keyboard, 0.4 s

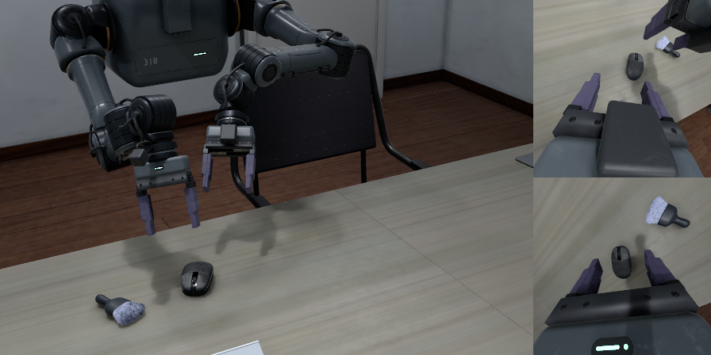R -190 669 1276, 15 91 -38, -98 18 4, 75. L -94 650 1406, -6 66 -74, -100 0 8, 75. Base. Camera 1557, -1 41 91, 100 2 0

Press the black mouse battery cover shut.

L> d1 w1
